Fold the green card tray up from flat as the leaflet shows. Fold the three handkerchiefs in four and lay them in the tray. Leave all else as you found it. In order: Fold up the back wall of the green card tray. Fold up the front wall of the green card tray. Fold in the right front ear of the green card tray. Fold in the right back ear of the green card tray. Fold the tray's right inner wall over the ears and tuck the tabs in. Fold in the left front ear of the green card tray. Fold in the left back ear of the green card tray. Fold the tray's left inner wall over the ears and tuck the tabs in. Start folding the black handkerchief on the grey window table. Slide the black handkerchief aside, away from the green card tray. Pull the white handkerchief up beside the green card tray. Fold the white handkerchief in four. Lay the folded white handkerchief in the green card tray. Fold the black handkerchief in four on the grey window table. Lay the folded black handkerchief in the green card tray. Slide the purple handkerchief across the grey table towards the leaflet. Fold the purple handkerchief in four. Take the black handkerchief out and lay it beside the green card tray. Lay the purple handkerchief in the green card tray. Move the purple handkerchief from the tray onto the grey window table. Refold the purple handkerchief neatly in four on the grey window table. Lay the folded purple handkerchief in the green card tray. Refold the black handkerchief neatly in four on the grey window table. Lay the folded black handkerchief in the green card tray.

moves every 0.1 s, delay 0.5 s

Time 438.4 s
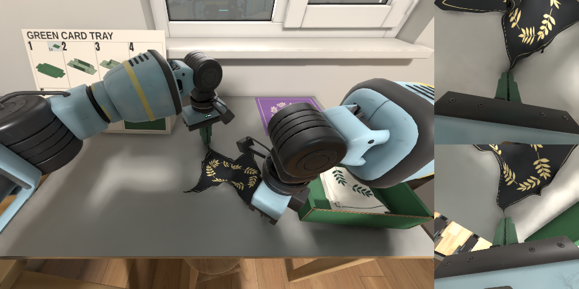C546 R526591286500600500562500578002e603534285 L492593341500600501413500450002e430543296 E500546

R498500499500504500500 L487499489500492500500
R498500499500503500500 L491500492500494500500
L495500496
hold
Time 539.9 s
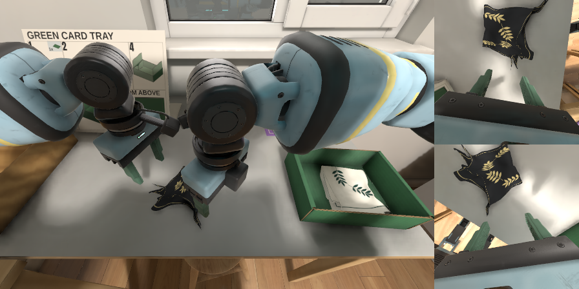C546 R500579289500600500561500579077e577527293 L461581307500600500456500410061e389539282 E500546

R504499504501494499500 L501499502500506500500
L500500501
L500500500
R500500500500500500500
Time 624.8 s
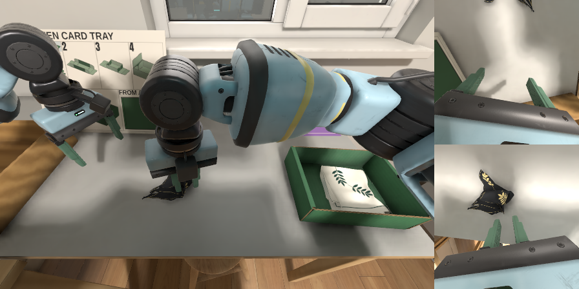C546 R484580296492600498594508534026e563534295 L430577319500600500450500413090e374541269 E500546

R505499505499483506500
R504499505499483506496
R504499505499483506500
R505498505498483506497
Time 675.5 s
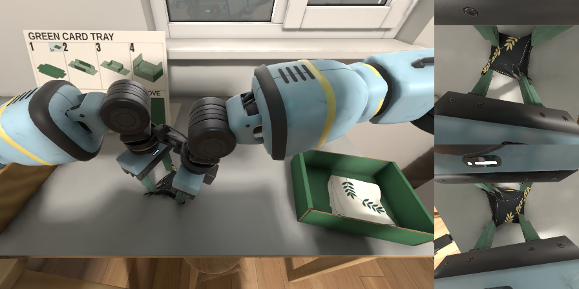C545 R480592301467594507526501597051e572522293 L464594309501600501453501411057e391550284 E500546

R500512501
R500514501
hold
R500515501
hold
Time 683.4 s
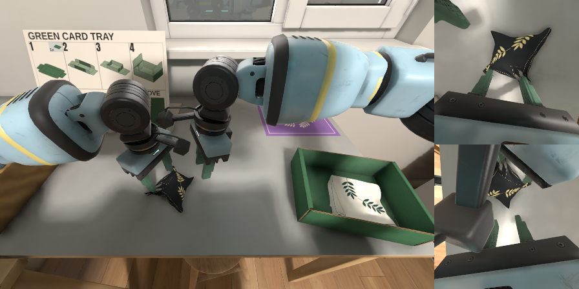C545 R491584309482598492463501593036e574525294 L464594309501600501453501412057e391550284 E500546

R492509502500497500500
R492510502500497500500
R493511502500498500500
R494512502
R496512502499499500497
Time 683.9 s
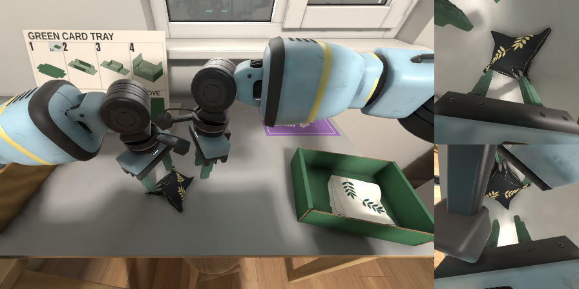C545 R490585310482598492462500593032e574525294 L464594309501600501453501412057e391550284 E500546

R498510502
R499508502500500500500
hold
hold
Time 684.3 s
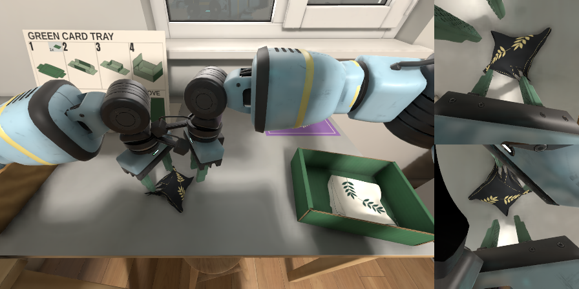C545 R487589310482598492459500591032e570527294 L464594309501600501453501412057e391550284 E500546

hold
R500501502500500500487
hold
hold
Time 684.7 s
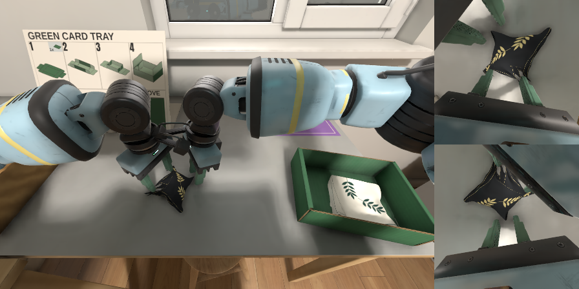C545 R486593310482598491458500591029e569530295 L464594309501600501453501412057e391550284 E500546

hold
R500501501499500500484
hold
R499502502
hold
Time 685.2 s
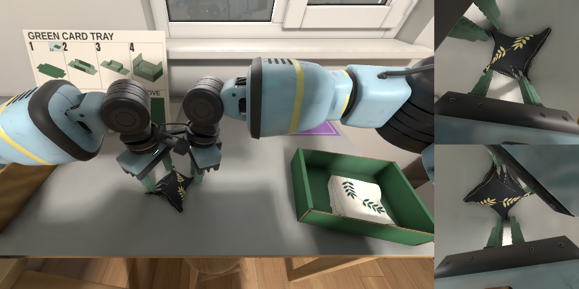C545 R486593310482598492458500591016e569530295 L464594309501600501453501412057e391550284 E500546

hold
hold
hold
hold
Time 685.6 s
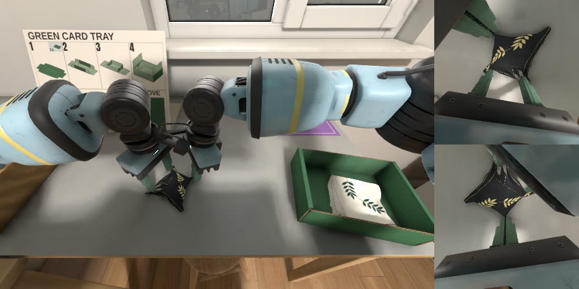C545 R486593310482598491458501591002e569530295 L464594309501600501453501412057e391550284 E500546

R501501502
R503501503
R505501503
R506501504
R507501504
R507501504
R507500504
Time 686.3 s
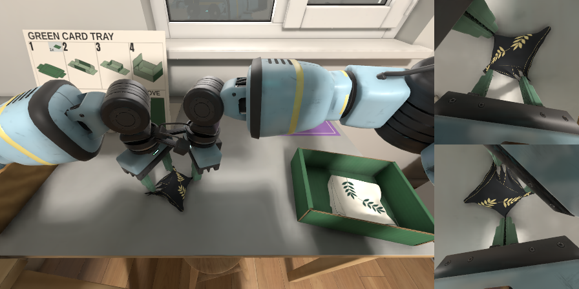C545 R486593310482598491458501591002e569530295 L464594309501600501453501412057e391550284 E500546

R508500504
R509501503
R510501503 L498516500
R510501504e507495498
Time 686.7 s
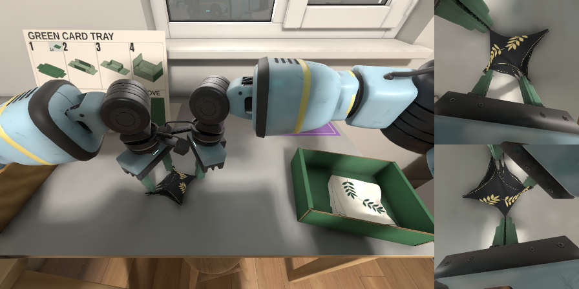C545 R488593311482598491459500591002e571530295 L464594309501600501453501412057e391550284 E500546

R510501504e506494498
R509500503e504497499
R508500503e505499499
R507501503e504499499
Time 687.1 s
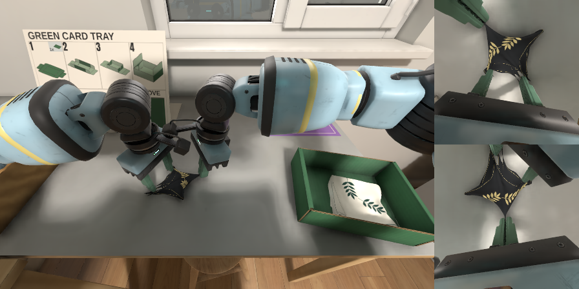C545 R490592312481598491459500591002e574530295 L464594309501600500453501412058e391550284 E500546

R506501502e501500500
hold
hold
hold
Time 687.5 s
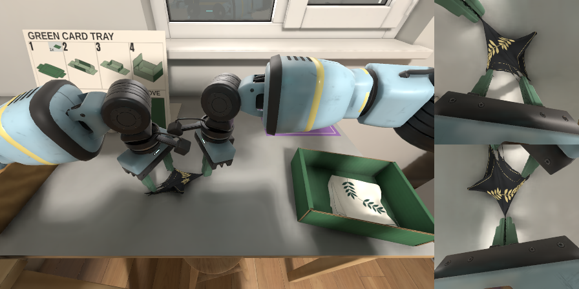C545 R492592313481598491459500591002e576529294 L464594309501600500453501412058e391550284 E500546

hold
hold
R502501501
R500502500
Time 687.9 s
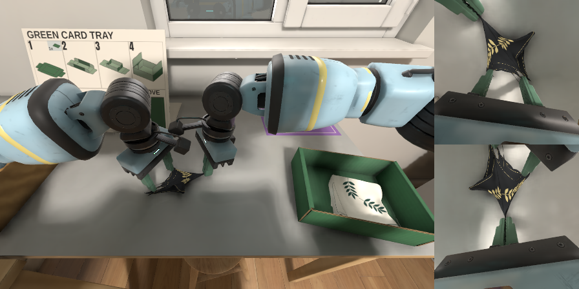C546 R493592313481598491459500591002e576529294 L465593309501600500453501412058e392549284 E500546

R500502500
R500502501500500499514
R501502501500500499500
R501501501
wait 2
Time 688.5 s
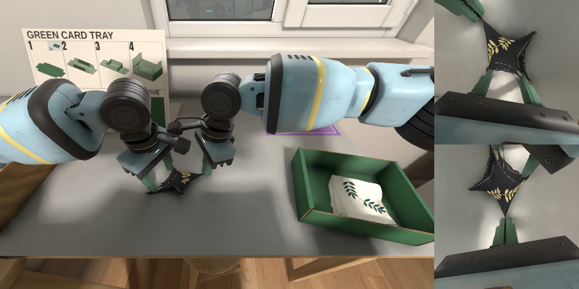C545 R492592312481598491459500591002e575529294 L464593309501600500453501412058e391549284 E500546

hold
hold
hold
R499501501
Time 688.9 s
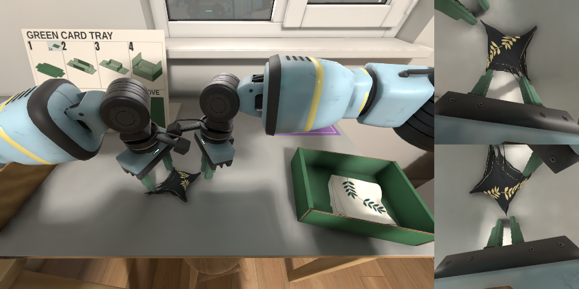C545 R492592312482598491459500591016e575529294 L464593309501600501453501412058e391549284 E500546

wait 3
R500496501500500500503
R501492501500500500507
R500490501500502500500
R499490500500504500504
R498492499500508501500
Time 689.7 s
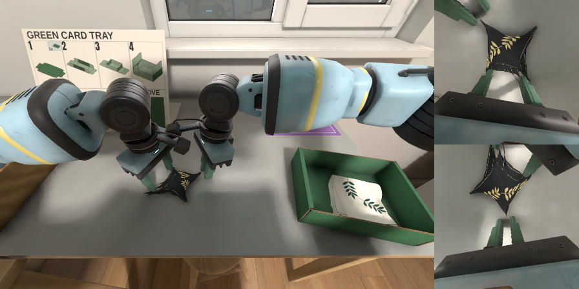C545 R492592312482598491458500591016e575529294 L464593309501600500453501412058e391549284 E500546

R497495499499513502505
R496498499499515502500e504494498
R495500498500515502504e503493498
R494500498500514502500e502493498
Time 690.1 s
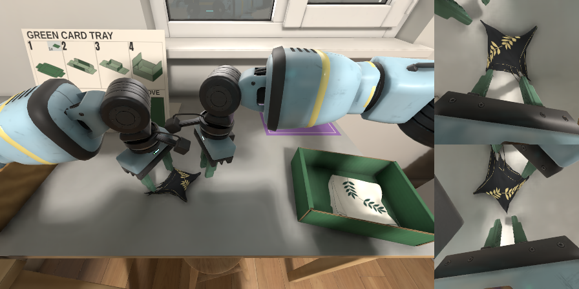C545 R492588312482598492460500592027e575528294 L464593309501600500453501412058e391549284 E500546

R495500498500514502504
R495500498500515502500
R495500498500515502504
R495500499500514502500
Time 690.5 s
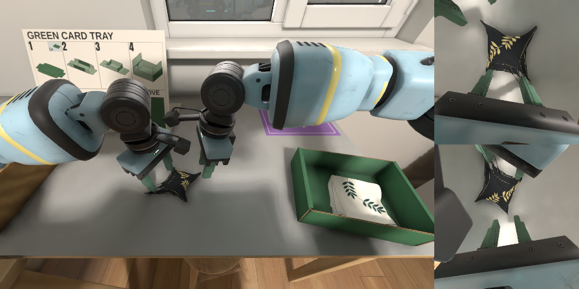C546 R491586311478597495478500598036e577526293 L464594309501600501453501412058e391550284 E500546

R495500499500514502504
R495500498499515502500e500492498
R496500498499515502504e499492498
R495499498500514502500e499492498
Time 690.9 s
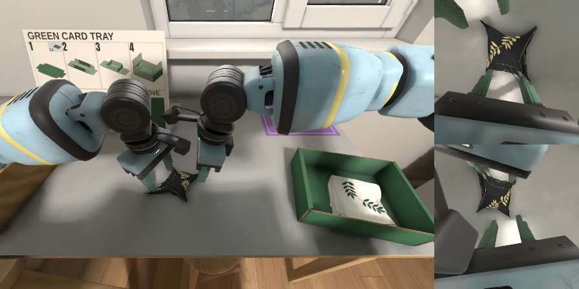C545 R489586309475597501500499600044e577523292 L464594309501600501453501412058e391550284 E500546

R495500499500514502504e499492498
R495500499500514502500
R496500498500515502504
R496499498500515502500
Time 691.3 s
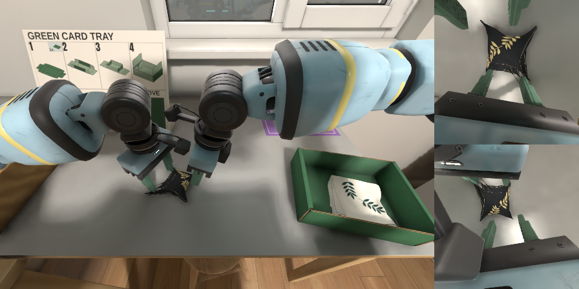C545 R487586308473596506523500597052e577521292 L464594309501600501453501412058e391550284 E500546

R496500498500514502500
R496500499500511502500
R497500500500508502500
R498501501499505501500
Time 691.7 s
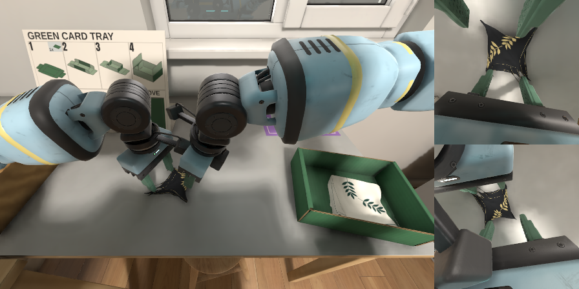C545 R486585307472595512541500591056e576517291 L464594309501600500453501412058e391550284 E500546

R499501501499501500503
hold
R500501502500500500500
hold
